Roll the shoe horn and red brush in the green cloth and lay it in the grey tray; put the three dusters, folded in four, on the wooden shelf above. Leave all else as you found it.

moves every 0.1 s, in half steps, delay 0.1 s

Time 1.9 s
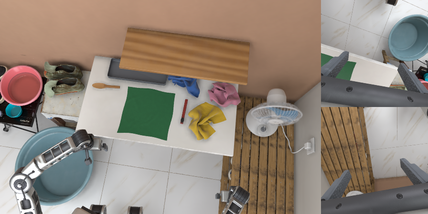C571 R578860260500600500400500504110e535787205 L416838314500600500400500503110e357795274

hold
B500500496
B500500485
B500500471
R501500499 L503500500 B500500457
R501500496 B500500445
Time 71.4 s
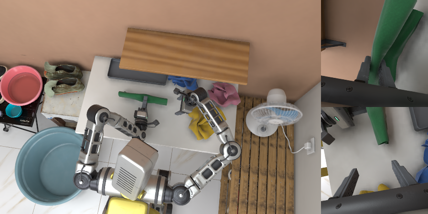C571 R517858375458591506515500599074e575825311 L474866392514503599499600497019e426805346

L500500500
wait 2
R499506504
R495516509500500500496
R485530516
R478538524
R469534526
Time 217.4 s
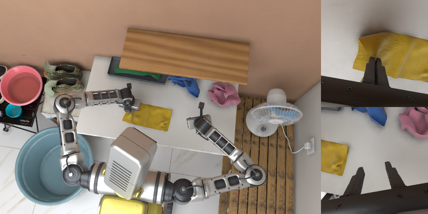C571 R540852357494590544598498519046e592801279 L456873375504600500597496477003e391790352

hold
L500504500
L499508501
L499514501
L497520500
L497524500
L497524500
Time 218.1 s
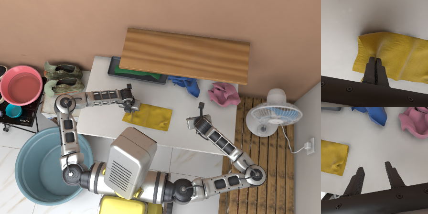C571 R540852357494590544598498519046e592801279 L455876375504600499597496477003e391792352

L497522500
L499520499
L500516500
L499510501
L499506501
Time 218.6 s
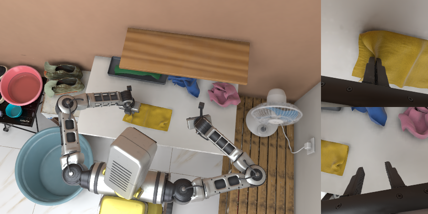C571 R540852357494590544598498519046e592801279 L455882375504600500597496477003e392795353

L499504501500500500510
L497502500499500501508
L492500500499500501507
L490500502
L489500503503500500509
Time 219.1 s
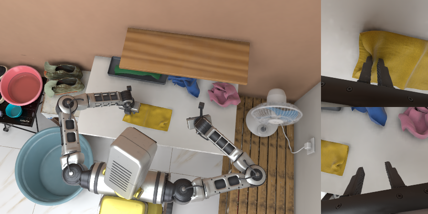C571 R540852357494590544598498519046e592801279 L454883376504600499597496477020e392796353

L490500502
L490500502500500500509
L490500502
L490500502
L493500502
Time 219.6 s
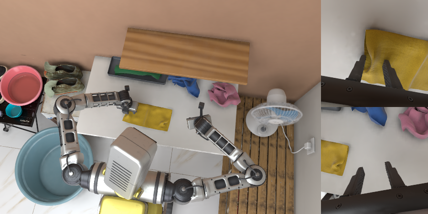C571 R540852357494590544598498519046e592801279 L451883376504600500597496477038e389795352

hold
hold
hold
L503500500
L507500498
L511500499
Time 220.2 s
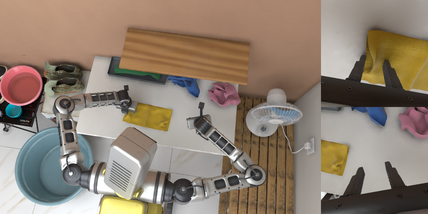C571 R540852357494590544598498519046e592801279 L451883376504600500597496477038e389795352

L513500498
L510502498
L504504498
L500506500
L500508500
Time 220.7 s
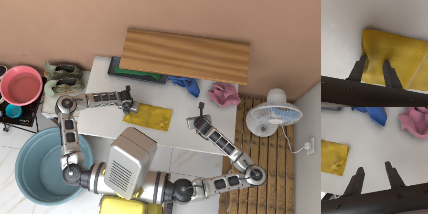C571 R540852357494590544598498519046e592801279 L453883376504600500597496477038e391796352

L500506500
L499504501
L497506500499500501500
L494504500
L490504502
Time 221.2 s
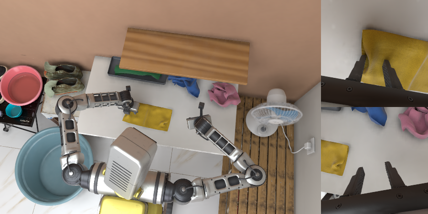C571 R540852357494590544598498519046e592801279 L453884376503600499597497477038e391796353

L485504502500498500500
L480504501
L476504500500496500500
L472504499500496500500e477490493
L467504497500494500500
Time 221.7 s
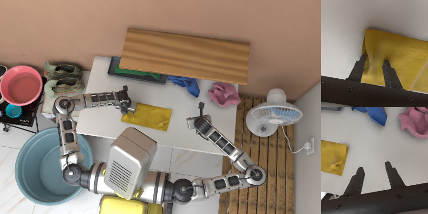C571 R540852357494590544598498519046e592801279 L448884376503600500598497479038e388796352

L469504496500492500500
R500500500 L469504493500492500500
L470504492499492499500
L470504489499490499500
L470504489499488501500
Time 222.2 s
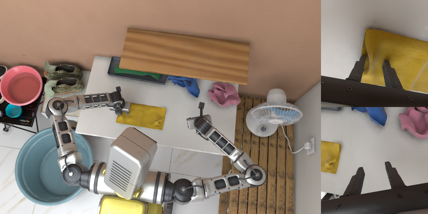C571 R540852357494590544598498519046e592801279 L441884375503600500599497486038e382794349

L471504487499488501500
L471504484500488500500
L474504481500488500500
L475504480500486500500
L475504480499484499500
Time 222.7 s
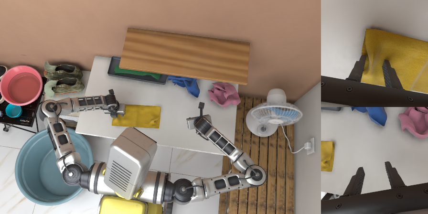C571 R540852357494590544598498519046e592801279 L434884371503600501600497497038e375793346

L476504478499484499500
L478504477499484501500
L482506475499484501500
L483504474499484499500
L482504473499484499500e471514482
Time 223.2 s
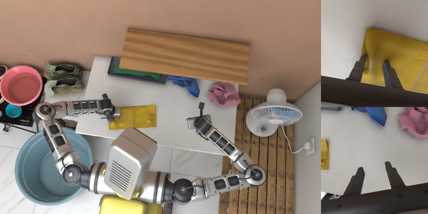C571 R540852357494590544598498519046e592801279 L429884366503600501599497511038e369793343

L485504472500482500500e471516482
L486504471500482500500
L489504471500482500500
L490504469499480499500
L492504471499480499500
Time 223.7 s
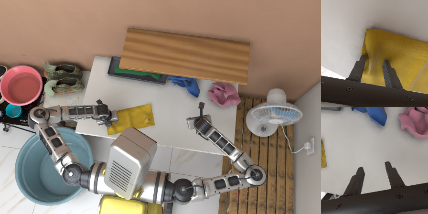C571 R540852357494590544598498519046e592801279 L425884359503600502596497527038e363795339

L493504469500482500500
L493504469500482500500
L494504468499480499500
L496506469497480500500
L496506469499482501500
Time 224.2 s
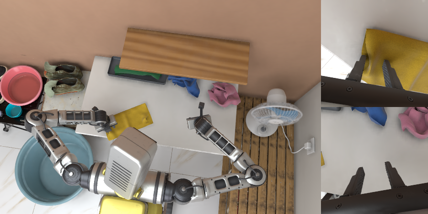C571 R540852357494590544598498519046e592801279 L424884351503600502590497543038e360796336

L494504468500482500500
L494504468499482499500
L494504468499484499500
L496504472500486500500
L494504473500486500500
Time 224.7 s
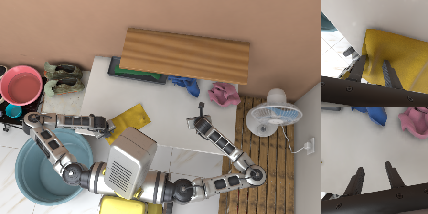C571 R540852357494590544598498519046e592801279 L422884343502600502582497556038e357797334

L496504478499488499500
L496504480499492499500e490516488
L497504489500494500500
L498504493
hold
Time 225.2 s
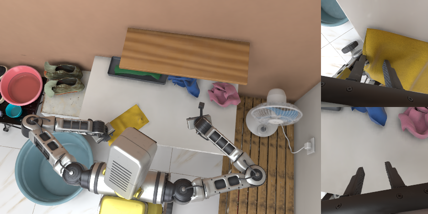C571 R540851357494590544598498519046e592801279 L422884339502600502577497563039e355800331

L498502496
hold
hold
hold
hold
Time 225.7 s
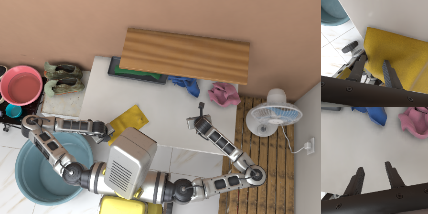C571 R540852357494590544598498519046e592801279 L422884339502600502577497563038e355800331

hold
hold
hold
hold
hold
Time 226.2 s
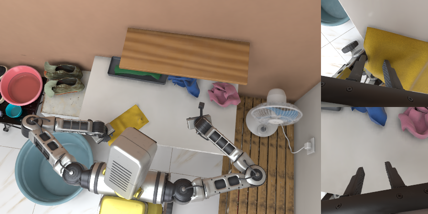C571 R540852357494590544598498519046e592801279 L422884339502600502577497563039e355800331

hold
hold
hold
hold
hold
